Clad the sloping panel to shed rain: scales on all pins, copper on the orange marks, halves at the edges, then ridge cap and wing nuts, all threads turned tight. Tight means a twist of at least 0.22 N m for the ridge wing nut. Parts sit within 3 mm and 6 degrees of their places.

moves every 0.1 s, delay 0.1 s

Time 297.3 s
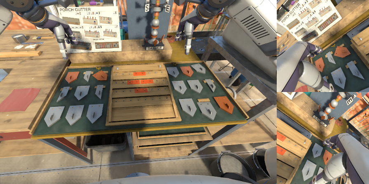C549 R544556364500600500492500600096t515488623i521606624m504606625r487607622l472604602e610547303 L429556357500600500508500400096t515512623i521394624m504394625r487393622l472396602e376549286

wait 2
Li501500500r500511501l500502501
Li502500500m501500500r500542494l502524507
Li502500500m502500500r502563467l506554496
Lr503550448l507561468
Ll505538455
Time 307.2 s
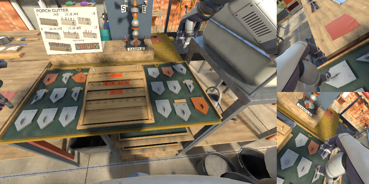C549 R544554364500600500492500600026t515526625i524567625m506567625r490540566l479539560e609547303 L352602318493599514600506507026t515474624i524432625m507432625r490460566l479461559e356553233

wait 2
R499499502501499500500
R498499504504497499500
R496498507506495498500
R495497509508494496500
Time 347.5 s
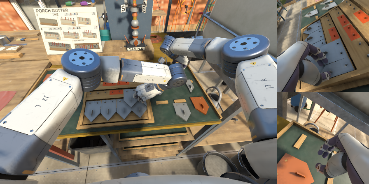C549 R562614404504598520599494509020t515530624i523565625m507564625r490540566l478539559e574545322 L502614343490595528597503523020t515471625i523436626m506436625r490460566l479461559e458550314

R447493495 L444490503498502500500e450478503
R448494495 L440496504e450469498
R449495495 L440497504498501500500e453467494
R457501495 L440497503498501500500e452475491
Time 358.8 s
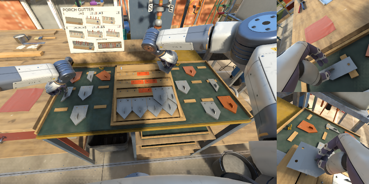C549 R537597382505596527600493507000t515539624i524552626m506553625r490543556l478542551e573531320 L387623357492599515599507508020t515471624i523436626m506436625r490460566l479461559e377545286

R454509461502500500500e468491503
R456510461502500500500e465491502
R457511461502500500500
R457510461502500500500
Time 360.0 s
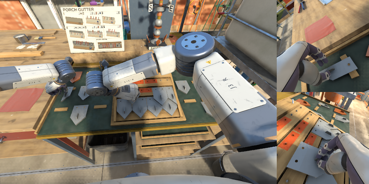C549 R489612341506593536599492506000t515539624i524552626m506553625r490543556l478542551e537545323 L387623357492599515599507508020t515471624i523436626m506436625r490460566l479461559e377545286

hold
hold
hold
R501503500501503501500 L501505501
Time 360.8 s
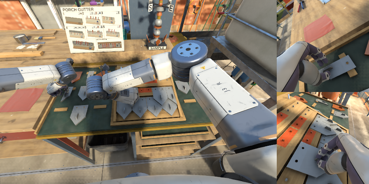C549 R489616340506592538600493500000t515539624i524552626m506553625r490543556l478542551e536549322 L387626357492599515599507508020t515471624i523436626m506436625r490460566l479461559e378547287

R500507501 L500506500
hold
R500502500
hold
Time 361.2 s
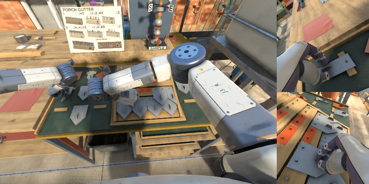C549 R489619341506592537600493500000t515539624i524552626m506553625r490543556l478542551e536551323 L387628357492599515599507508020t515471624i523436626m506436625r490460566l479461559e378548287

hold
Rt501508497i499496498m500497498 L500502501t500496500i500506500m500505500
Rt499500500i499500500m500499500 L501503501
Rt500498500i500502500m500502500 L501503501t500496500i500507500m500505500
R500499500t500496500i500504500m500504500 Lt500496500i500507500m500505500
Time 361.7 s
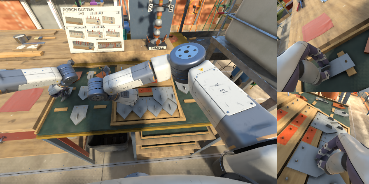C549 R489619341506592537600493500000t515538624i524552625m506553625r490543556l478542551e536551323 L387628358492599515599507508013t515468624i523440626m506440625r490460566l479461559e378548288

R500491500t500491500i501512500m500511500r500499502l500499501 Lt500496500i500507500m500505500
R503483501t500491500i500511500r500500504l501497503 Lt500496500i500504499m500505500
R517480500t500495501i500507500r500499504l501498505e516475502 Lt500496500i500501499m500505500
R535483500499500500500r500497504e526461501 Lt500496500m500504500
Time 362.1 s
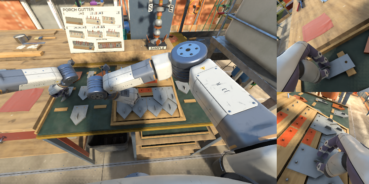C549 R489615341506592538600493500017t514530624i524562626m506562625r490543558l478540552e537549323 L387628358492599515599507508003t515463624i524447626m506445625r490460566l479461559e379548288

R549490499498500500500r500497504l500500502e533452498 Lt500497499i499504499m500501499
R556498499496500500500r500499504l500500502e539460496 L501502500t501491497i499507498m499503498r500500498l500499499
R557502499496499500500r500501503e545474496 Lt501485494i498510497m499507496r500500497l501500497
R558503499496499500500r500500502l500500502e551487496 L500500500t501484493l501500497
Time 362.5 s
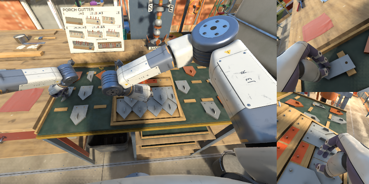C549 R509611340506594535600493501020t515529625i524564625m506564625r490540564l478539557e554530322 L387628358492599515599507508000t515462624i524448626m506447625r490460565l479461558e378548288

R557502499r500500502 L501491500t502484494i497509497m499508497r500500497l501500497
R557502499497500500500l500500502 L503480499t501487495i498508497m499506497r500500497
R557502499497500499500 L516474496t501489497i498506498m500505498r500500497l500500498
R558503498497499499500l501500501 L531475492502499501500t501489496r500500497l500500498
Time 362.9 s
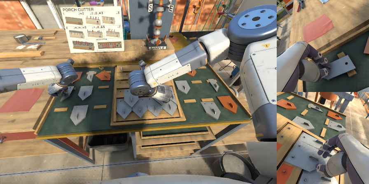C549 R529612340505595532600494502020t515529625i524564625m506564625r490540566l478539558e570529319 L388625357492599515599507508000t515462624i524449626m506448625r490460562l479461555e378547287

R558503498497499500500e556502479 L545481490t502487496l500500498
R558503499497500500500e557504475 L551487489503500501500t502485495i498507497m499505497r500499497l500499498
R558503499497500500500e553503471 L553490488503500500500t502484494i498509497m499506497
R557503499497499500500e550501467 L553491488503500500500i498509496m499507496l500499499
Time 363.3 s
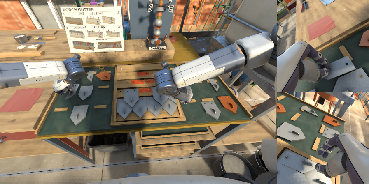C549 R553613339505596528600494504020t515529625i524564625m506564625r490540566l479539559e593529311 L403617354491598518599507509000t515461624i523449626m506448625r491460558l479461553e381543291

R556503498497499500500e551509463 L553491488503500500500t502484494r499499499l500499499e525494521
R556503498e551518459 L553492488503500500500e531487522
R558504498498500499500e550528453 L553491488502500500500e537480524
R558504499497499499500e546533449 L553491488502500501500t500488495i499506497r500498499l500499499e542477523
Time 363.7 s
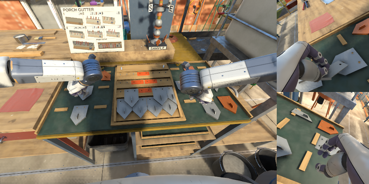C549 R576615338504597524600494505020t515529625i524564625m506564625r490540566l479539559e614532296 L425614349491597522599507509000t516458623i523452624m506449624r490459557l479459551e391541299

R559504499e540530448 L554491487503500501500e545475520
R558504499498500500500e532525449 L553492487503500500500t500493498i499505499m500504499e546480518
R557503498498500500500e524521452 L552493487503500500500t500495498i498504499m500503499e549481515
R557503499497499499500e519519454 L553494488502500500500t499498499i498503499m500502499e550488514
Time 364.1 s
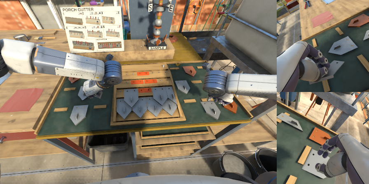C549 R599616338504598520600494506020t515529625i524564625m506564625r490540566l479539559e630544276 L446610344490596526599508509000t516458623i524451625m506449624r490457556l478458551e408531307

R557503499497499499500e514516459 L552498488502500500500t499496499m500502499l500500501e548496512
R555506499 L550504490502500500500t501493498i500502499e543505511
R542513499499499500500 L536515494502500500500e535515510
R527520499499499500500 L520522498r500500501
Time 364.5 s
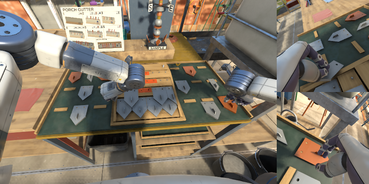C549 R622618337505599516600494507020t515529625i524564625m506564625r490540566l479539559e636550259 L467609339489595530599508509000t514461624i523454624m506449624r490457556l478458551e428529312

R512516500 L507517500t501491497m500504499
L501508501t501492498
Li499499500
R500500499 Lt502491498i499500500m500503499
